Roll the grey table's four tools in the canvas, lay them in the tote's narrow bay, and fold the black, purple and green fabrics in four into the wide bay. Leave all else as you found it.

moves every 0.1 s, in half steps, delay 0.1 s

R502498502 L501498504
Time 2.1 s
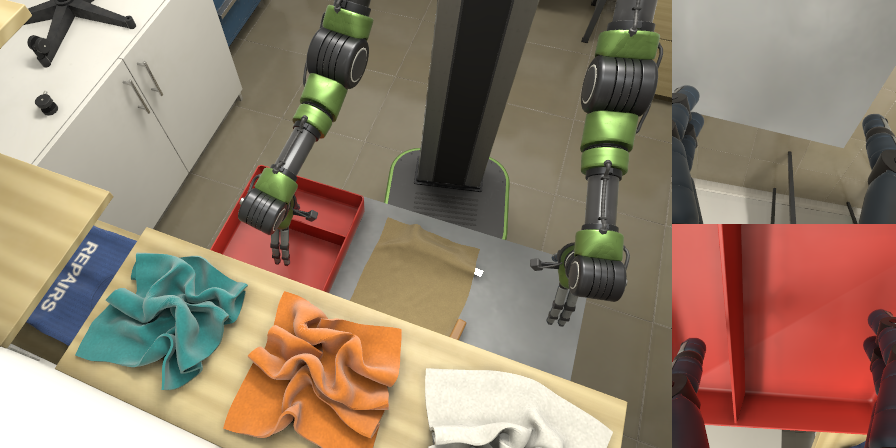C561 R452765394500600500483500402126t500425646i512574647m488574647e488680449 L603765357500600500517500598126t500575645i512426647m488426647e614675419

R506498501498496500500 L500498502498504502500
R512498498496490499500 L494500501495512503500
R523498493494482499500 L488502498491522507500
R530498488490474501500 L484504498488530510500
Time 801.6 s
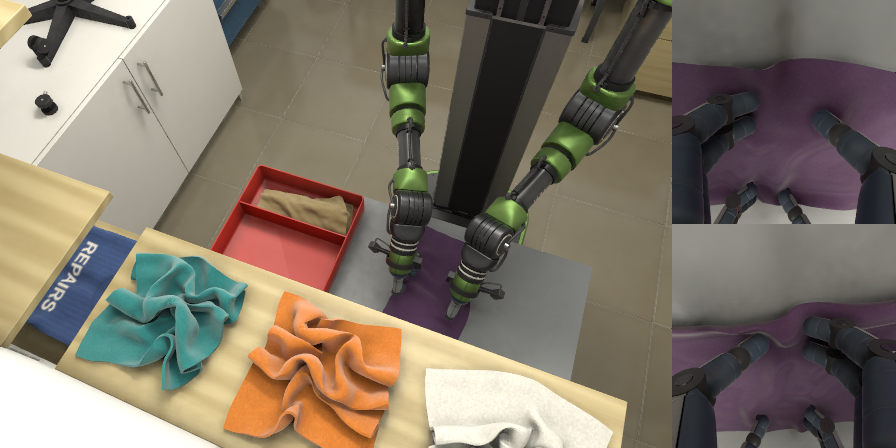C561 R522789373510599497539499592027t500479644i512523645m488522645e525714475 L550789359490599503461499408044t500532645i512472645m488470646e620714435

Rt500491502i500507502m500508501 Li500494502
Ri500507502 Li500493502
Rt500496501i500508502
Rt500497500i500508502 Li500493502
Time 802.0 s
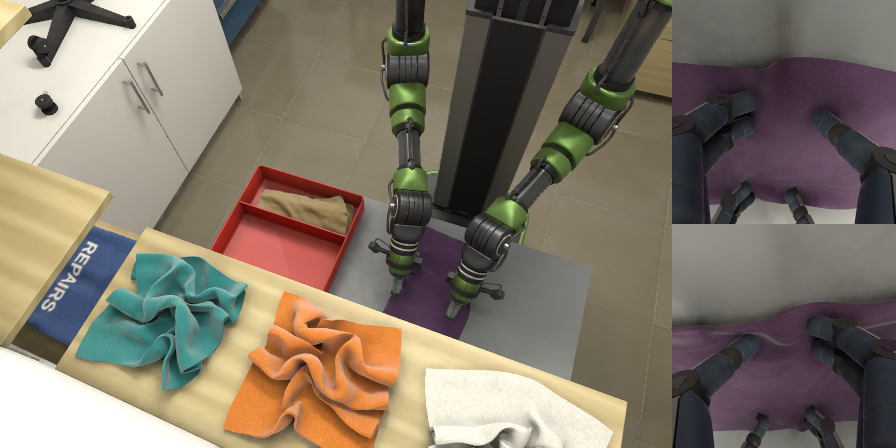C561 R522789373510599496539500592041t500470645i512526645m488530647e525714475 L550788359490599503461499408044t500531645i512471646m488469646e620714435

Rt500497500i500508502 Li500492502
Rt500502500i500501501m500498500 Lt500499500i500499501m500501500
R501506504t500508498i500497500m500495499 Lt500493499i500504500m500505500
Rt500514497i500492499m500491498 Lt500488497i500509498m500509498
Rt500515495i500490498m500489497 Lt500484495i500512497m500512497
Rt500513496i500489498m500489498 Lt500489497i500510498m500509498
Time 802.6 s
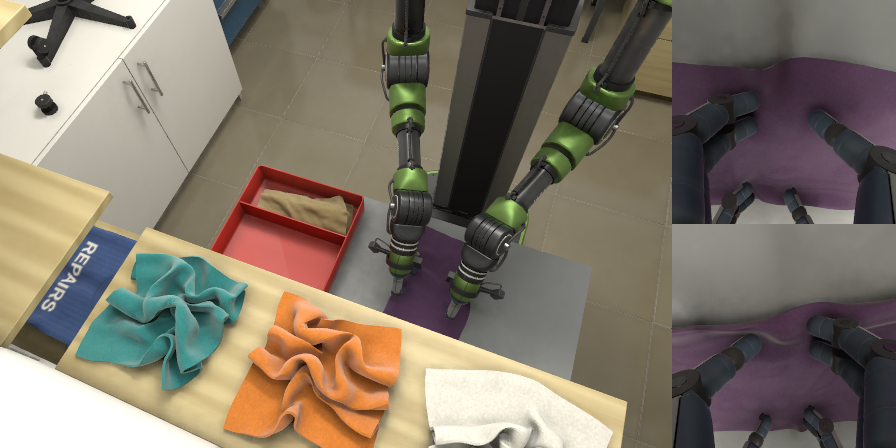C561 R522789373510599497539499592033t500475644i512525645m488526646e525714475 L550788359491599503461500408035t500526644i512474646m488473646e620714435

Rt500507498i500492499m500493499 Lt500506503i500496502m500498502
Rt500501502i500497501m500498501 Li500492504
Rt500498502m500501501 Lt500507503i500494503m500496502
Rt500496503i500502502m500503502 Lt500503502i500495503m500499501
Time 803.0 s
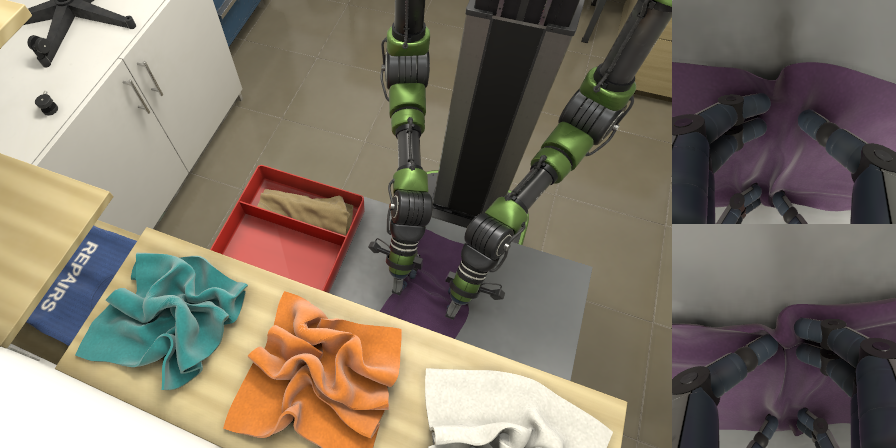C561 R522789373510599497539499592013t500486641i512516644m488517644e525714475 L550789359490599503461499408026t500522644i512480644m488478646e620714435

Rt500495502i500503502 Lt500498501i500499502m500502501
Rt500494503i500504503m500503502 Lt500495498i500501500m500504499
Rt500494502i500505502m500502501 Lt500488496i500507498m500510497
Ri500506503 Lt500485494i500510497m500512496
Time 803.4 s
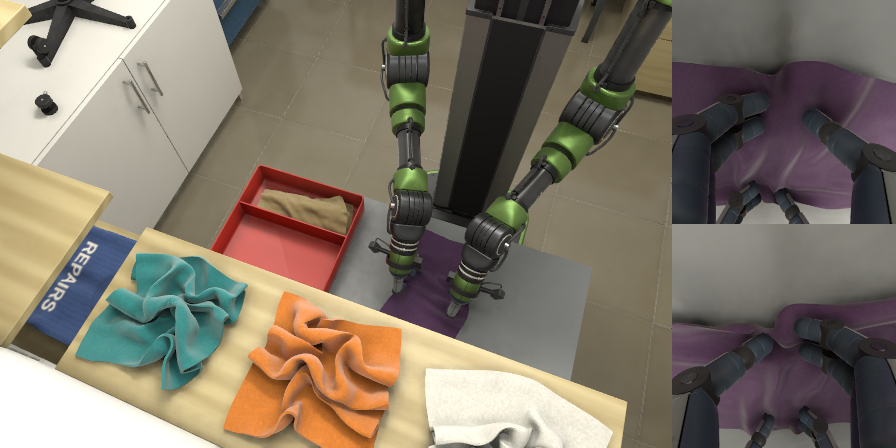C561 R522789373510599496539500592019t500482644i512516645m488519646e525714475 L550788359490599503461499408027t500523645i512480646m488478647e620714435

Rt500496501 Lt500490497i500508499m500508498
Ri500507503 Lt500496500i500504500
Rt500497501i500508503 Lt500502502i500500501m500500501
Rt500502499i500502501m500498499 Li500499502
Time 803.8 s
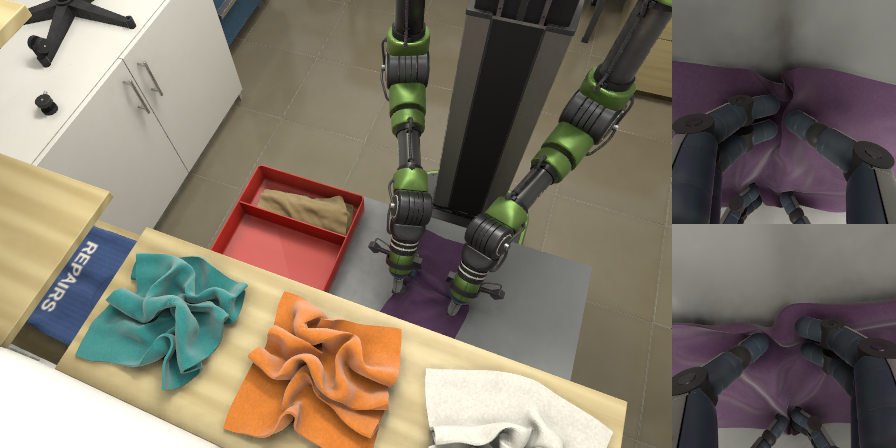C561 R522789373510599496539500592024t500478645i512517645m488520647e525714475 L550789359490599503461499408005t500511642i512488643m488488644e620714435

Rt500509497i500496499m500493498 Lt500503502i500498502m500498502
Rt500515495i500491498m500489497 Lt500503502i500497502
Rt500514495i500491498m500489497 Lt500503502m500498501
Rt500511496i500491498m500491497 Lt500499500i500499501m500501500
Rt500507498i500493498m500494498 Lt500499500
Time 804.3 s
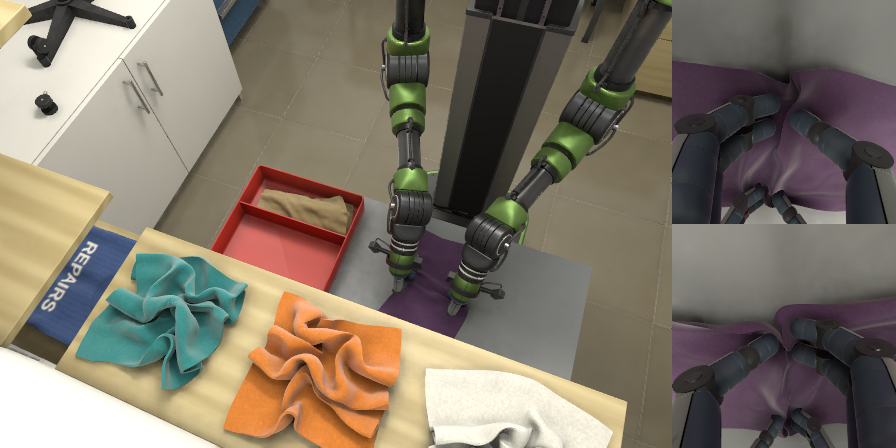C561 R522789373510599496539500592005t500489642i512512644m488512644e525714475 L550789359490599503461499408009t500514644i512488644m488486646e620714435

Rt500503500i500496500m500496500 Lt500500501
Rt500501501i500498500m500498500 Lt500501501i500498502m500500501
Rt500499502i500499501m500500501 Lt500502501m500499501
Rt500498502i500500501m500501501
Rt500497502i500501502
Rm500501501
Rt500497502m500501501
Ri500502501
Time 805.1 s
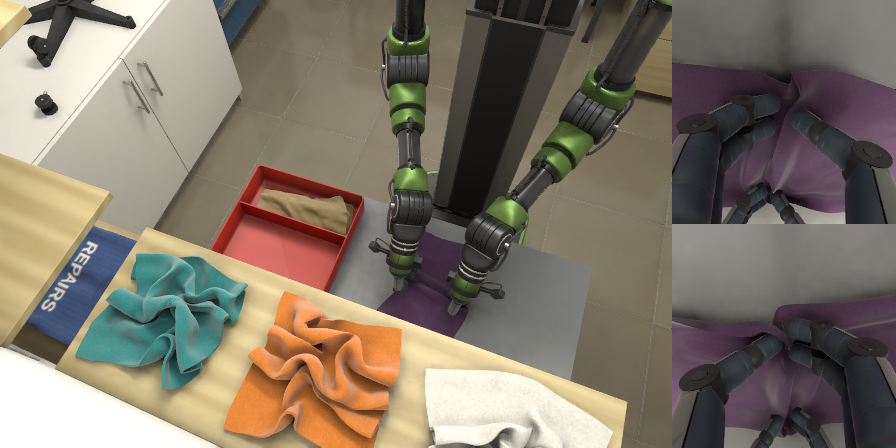C561 R522789373510599496539500592003t500490644i512509645m488511645e525714475 L550789359490599503461499408009t500514645i512488645m488487646e620714435

Rt500498501
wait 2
L502502502489500504500
Rt500497501m500501500 L502500502478498509500
L502500502476498511500t500502500i500497501m500498500
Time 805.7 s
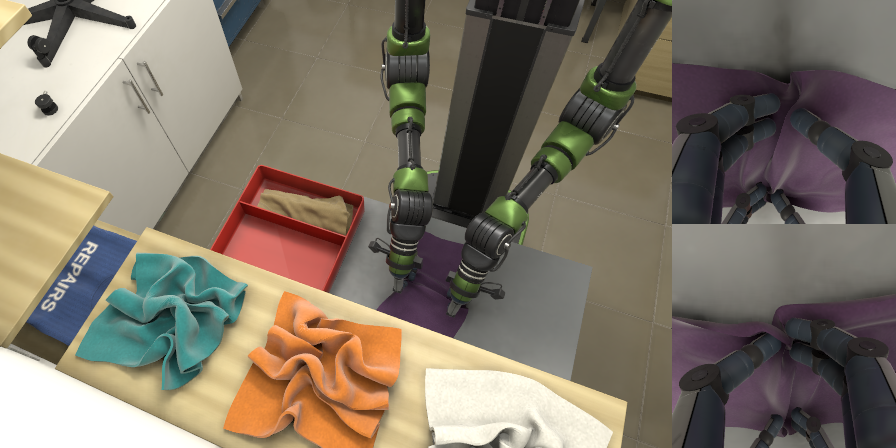C561 R522789373510599496539500592004t500489644i512510645m488511646e525714475 L550789359490599502461498408010t500514645i512488645m488487646e620714436

L500500500481498507500t500504500i500495501m500496500
Ri500502502 L499500496489500504500t500507500i500491501m500492500
L499500494t500505501i500493502m500495501
L499502494500500500500t500507501i500488502m500492501
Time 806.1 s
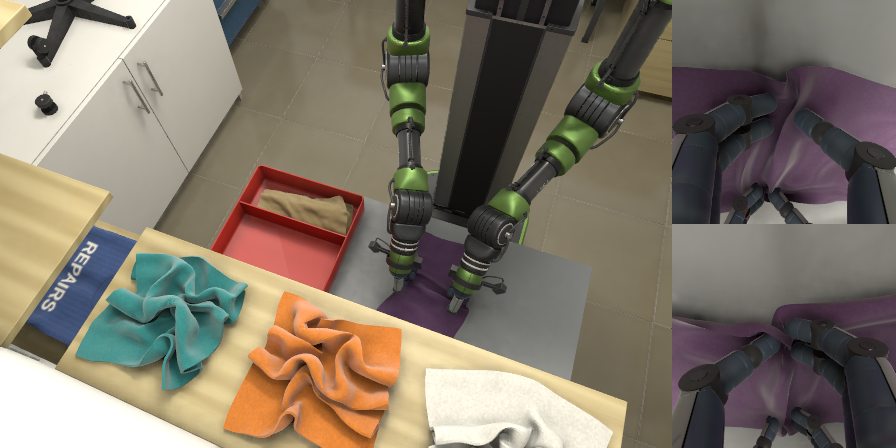C561 R522789373510599496539500592005t500488644i512510645m488512646e525714475 L550788359485598490463485408017t500518645i512485645m488483646e624714440

L499502494504500499500i500489502
L497504493507500497500t500507500i500486501m500491500
L497504493508502497500t500503500
L499506494511502496500t500506500i500484501m500490500
